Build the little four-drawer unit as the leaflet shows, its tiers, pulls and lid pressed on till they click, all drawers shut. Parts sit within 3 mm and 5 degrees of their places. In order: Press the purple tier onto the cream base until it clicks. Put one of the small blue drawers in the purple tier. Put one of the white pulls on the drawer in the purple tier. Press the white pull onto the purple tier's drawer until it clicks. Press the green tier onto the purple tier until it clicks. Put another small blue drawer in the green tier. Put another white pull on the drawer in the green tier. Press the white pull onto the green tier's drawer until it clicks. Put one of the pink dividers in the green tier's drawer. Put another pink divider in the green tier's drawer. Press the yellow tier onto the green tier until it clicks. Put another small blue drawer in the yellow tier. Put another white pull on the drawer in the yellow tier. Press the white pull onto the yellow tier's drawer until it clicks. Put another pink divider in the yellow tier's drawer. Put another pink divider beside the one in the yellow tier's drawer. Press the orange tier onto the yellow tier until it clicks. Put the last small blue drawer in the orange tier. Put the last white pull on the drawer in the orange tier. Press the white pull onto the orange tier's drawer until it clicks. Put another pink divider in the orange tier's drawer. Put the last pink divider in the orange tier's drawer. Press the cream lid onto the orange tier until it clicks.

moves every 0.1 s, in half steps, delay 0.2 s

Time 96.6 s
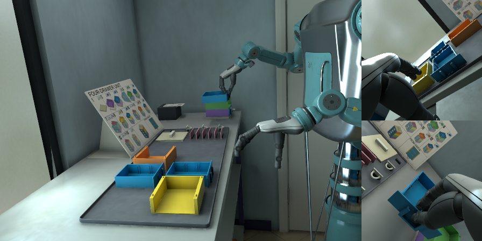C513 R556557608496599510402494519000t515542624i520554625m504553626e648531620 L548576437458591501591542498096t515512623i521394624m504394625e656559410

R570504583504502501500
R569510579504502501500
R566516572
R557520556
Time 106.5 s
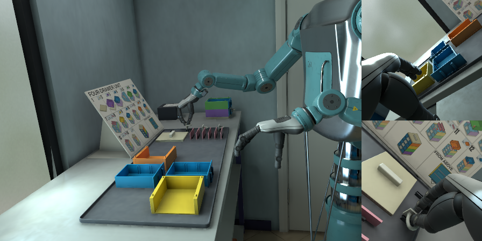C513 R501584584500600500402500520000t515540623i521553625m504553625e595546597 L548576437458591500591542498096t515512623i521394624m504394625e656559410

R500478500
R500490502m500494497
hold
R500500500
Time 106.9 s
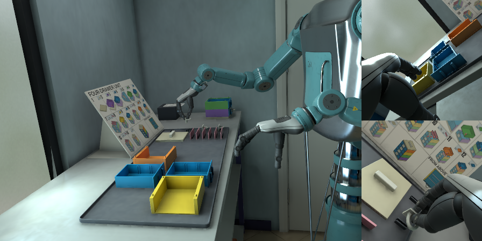C513 R501578584500600499402500520000t515540623i521553625m505554625e594544598 L548576437458591500591542498096t515512623i521394624m504394625e656559410

R503500503
R519492516
R538482533502502500500
R557474549
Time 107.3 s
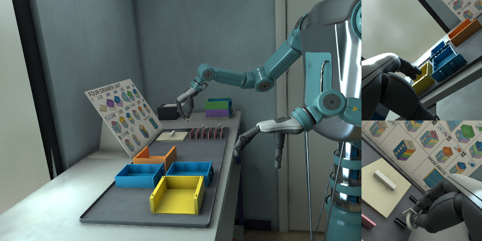C513 R502577585500600499402500520000t515540623i521553625m504554625e594544598 L548576437458591500591542498096t515512623i521394624m504394625e656559410

R568468562502504500500
R573466567502504500500
R575468568502504500500
R578468566
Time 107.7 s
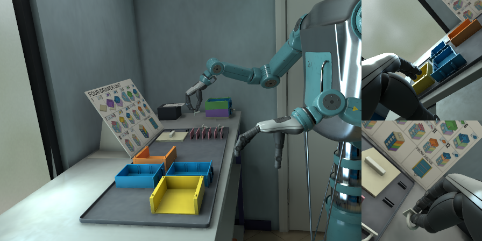C513 R514571596499600501403498523000t515540623i521553625m504554625e605542607 L548576437458591501591542498096t515512623i521394624m504394625e656559410

R578470566500504500500
R576470566502504500500
R577470568502504500500
R577472568502504500500
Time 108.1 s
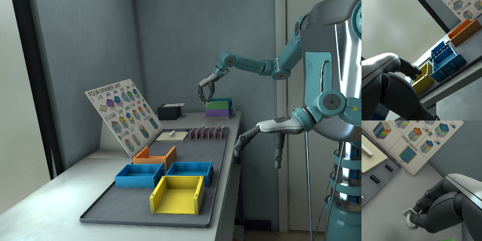C513 R531565611498600502403497525000t515540623i521553625m504554625e622535619 L548576437458591501591542498096t515512623i521394624m504394625e656559410

R577478568502504498500
R576486572502504498500
R574496575502504500500
R569510579502504500500
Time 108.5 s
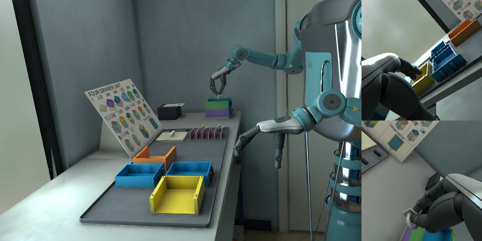C513 R547559625497600504404496527000t515540623i521553625m504554625e640531622 L548576437458591501591542498096t515512623i521394624m504394625e656559410

R561524577502504498500
R546530563502504498500
R531530546
R515518524
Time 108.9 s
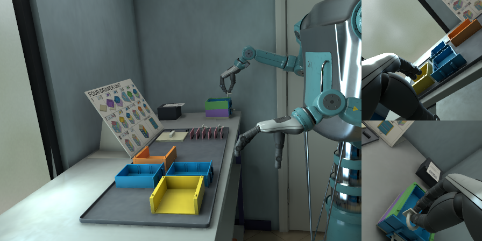C513 R561562641497600505405495530000t515540623i521553625m504554625e652534617 L548576437458591501591542498096t515512623i521394624m504394625e656559410

R505506507500502500500
hold
hold
R498506500502500500500
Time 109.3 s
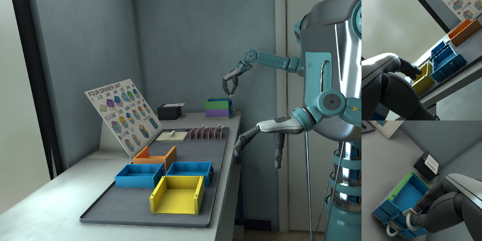C513 R563565645497600505405495531000t515540623i521553625m504554625e654535615 L548576437458591500591542498096t515512623i521394624m504394625e656559410

R496510501
R496510501
R496510501
R498510500500500502500
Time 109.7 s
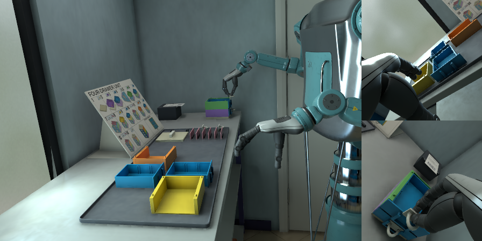C513 R563566646496600506405495531000t515540623i521553625m504554625e654536615 L548576437458591500591542498096t515512623i521394624m504394625e656559410

R498508500
R500508500
R500508502
R500508500
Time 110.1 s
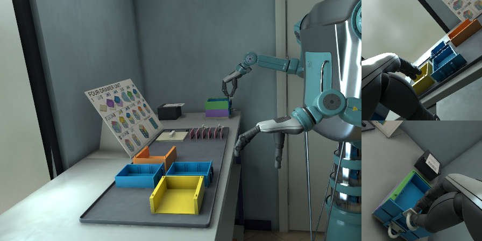C513 R562568645496600506405494531000t515540623i521553625m504554625e654537614 L548576437458591500591542498096t515512623i521394624m504394625e656559410

R500506500
R500504500
hold
hold
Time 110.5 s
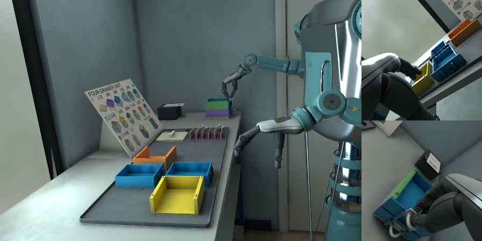C513 R562569646496600506405494531000t515540623i521553625m504554625e654537614 L548576437458591500591542498096t515512623i521394624m504394625e656559410

hold
Rt501508497i499494498m500497498
Rt500499500i500499500m500499500
Ri500501500m500501500
Rt500499500i500502500m500502500
Rt500499500i500502500m500503500
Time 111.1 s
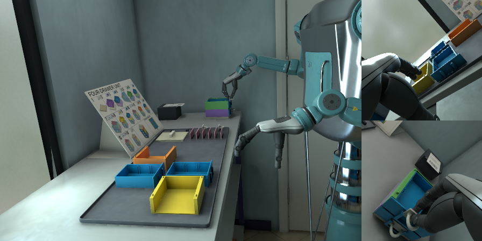C513 R562569646496600506405494531000t515539624i521553625m504554625e654537614 L548576437458591500591542498096t515512623i521394624m504394625e656559410

Rt500498500i500502500
hold
Ri500503500m500502500
R498498500t500495500i500506500m500506500
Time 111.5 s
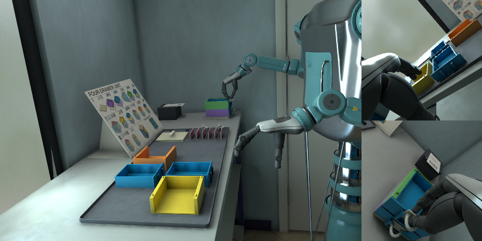C513 R562569646496600506405494531004t515537624i521556625m504557625e654537614 L548576437458591500591542498096t515512623i521394624m504394625e656559410

R498492500500500498500t500489501i500512500m500511500
R494492501499500496500t500484501i500516500m500515500
R490496500496500491500t500481500i500518500m500517500
R487502501493500486500t500484500i500515500m500515500
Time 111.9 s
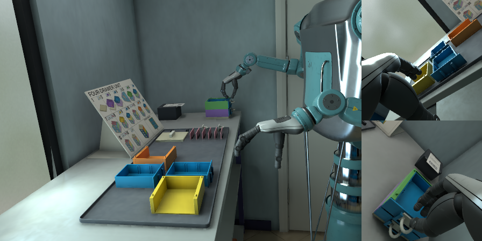C513 R562568646496600506405495531019t515530624i521564625m504564625e654537614 L548576437458591500591542498096t515512623i521394624m504394625e656559410

R485504501493498486500
R485506501493498486500
R485506501493500484500
R485506501493500484500
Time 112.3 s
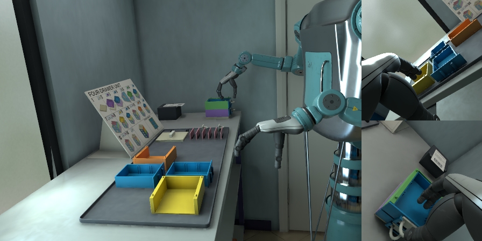C513 R560569646506600501405505530053t515513624i522581625m504581625e649533618 L548576437458591500591542498096t515512623i521394624m504394625e656559410

R485506501493498486500
R485504501494498489500
R487504501495500487500
R491508502496500489500
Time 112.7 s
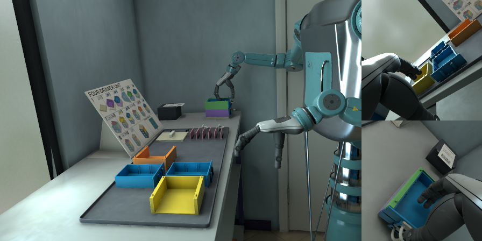C513 R557570646517599496406517529055t515512624i522581625m504582625e642528623 L548576437458591500591542498096t515512623i521394624m504394625e656559410

R496516501
R498520500
R500520500
R500516500
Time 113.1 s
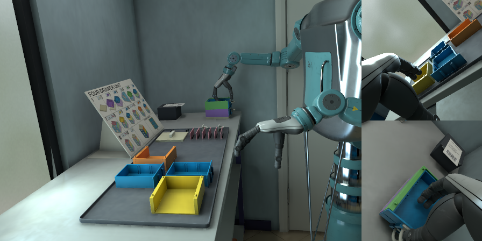C513 R556573646523597494407524528055t515512624i522581625m504582625e637524625 L548576437458591500591542498096t515512623i521394624m504394625e656559410

R500514500
R500512500
R500514500t501502500
R500516500
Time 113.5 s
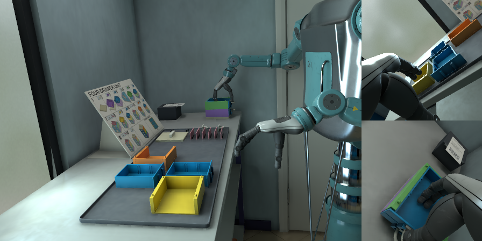C513 R556576646523597494407523528057t514510624i522581625m504582625e637525625 L548576437458591501591542498096t515512623i521394624m504394625e656559410

R502522500t501504500i499501500
R502526500t502505500i499502500
R504532499t502507500i499504500
R504534499t502508500m501501500
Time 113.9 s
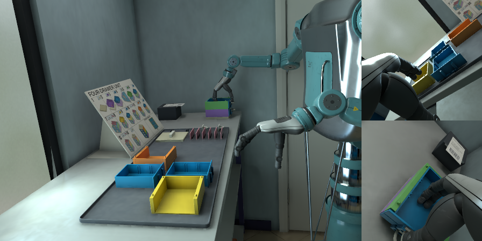C513 R555576646522597494407523528058t514507624i521579625m504581625e636526624 L548576437458591501591542498096t515512623i521394624m504394625e656559410

R506534499t503510501i500506501
Rt503511501m501502501
Rt504512501i500507501
Rt504513500i500508501
R506532499t504514500i501509501
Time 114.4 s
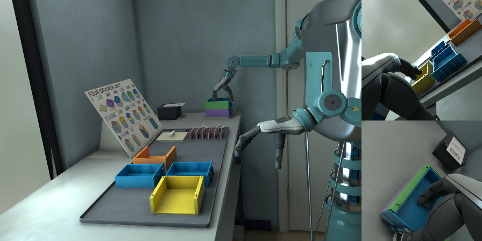C513 R555576646523597494407524528058t514507624i521578625m505582625e635525625 L548576437458591501591542498096t515512623i521394624m504394625e657559411

R506526499t504515499i501509500
R506518499
R504512499t504515500i500508500
R502506500t504514500i500506500m499500500
R500500500t504514500
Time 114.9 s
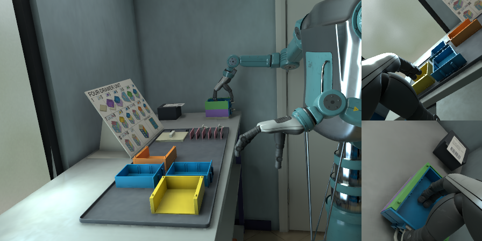C513 R556576646524597494407524528058t514510624i521583626m505582626e636525625 L548576437458591501591542498096t515512623i521394624m504394625e656559410

R498492500t504513499i500501499
R498482500i500496500m500499500
R497468493t500501500i500497500m500494500
R496458481502500502500t497494500i500491500m500488499
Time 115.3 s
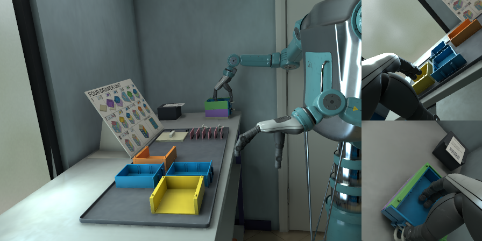C513 R556574646523597494407524528052t518518625i521588625m504582626e637525625 L548576437458591500591542498096t515512623i521394624m504394625e656559410

R489458459501500504500t497491501i500488500m500487500
R476468433501498504500t498494500i500488500m500487500
R463484414501498504500i500488500m500488500
R453500408501498506500i500487500m500494500
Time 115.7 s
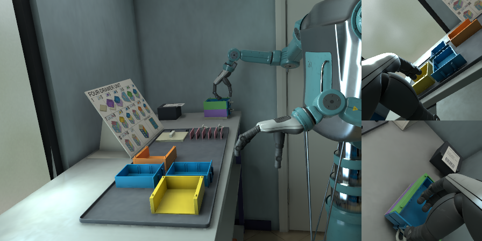C513 R554566639520598495406521528044t516515625i521577626m504571625e637524625 L548576437458591500591542498096t515512623i521394624m504394625e656559410

R446512408500496508500i500487500m500494500
R444518410500496508500t500508499i500498499m500498499
R444520410500498508500t501522496i499492496m501493497
R444522410500498508500t500506500i500497500m500498500
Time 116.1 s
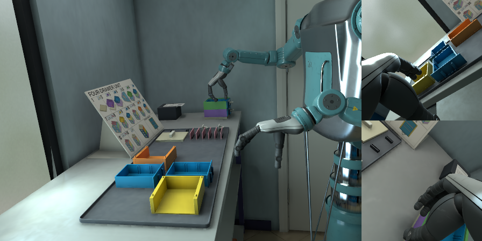C513 R543567620516599496405517526034t515513624i521562626m504561626e631524626 L548576437458591500591542498096t515512623i521394624m504394625e656559411

R444522412502498509500t500505501i500498501
R442522411502498509500t499504502i500501502
R442522410500496508500t500511500i500499500
R444524410501496506500t501516496i499489497m500495498
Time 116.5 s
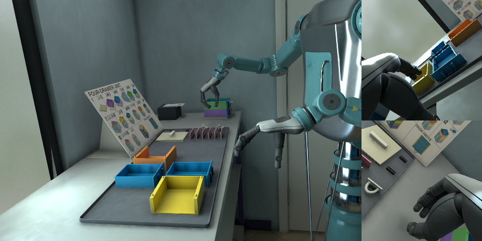C513 R531571601511599498404511525020t515524624i521560625m504559625e619531621 L548576437458591500591542498096t515512623i521394624m504394625e656559411

R444524412503498507500t500502500i500499500m501500500
R444524412502498509500t500502500i500499500m500499500
R445524412500496508500t501512496i500494497m500497498
R445522412500496508500t500499501i500503501m500502500
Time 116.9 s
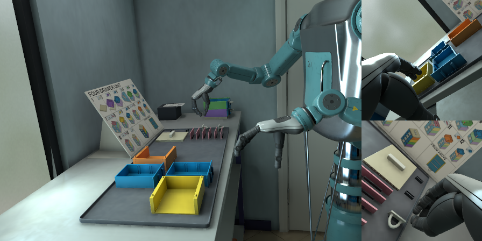C513 R519576582506600499403506524005t516536623i521555624m504557625e606541609 L548576437458591500591542498096t515512623i521394624m504394625e656559411

R452520422502498509500t500498501
R462516439
R476510462501498504500
R489504483
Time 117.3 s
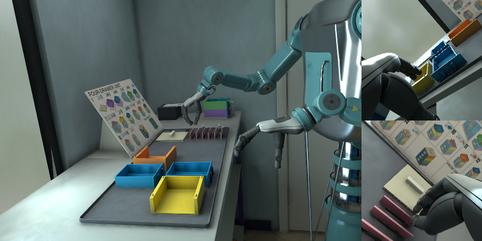C513 R508581565501600501402501522007t515536624i521558625m504558625e595547595 L548576437458591500591542498096t515512623i521394624m504394625e656559411

hold
hold
hold
hold
R500502502
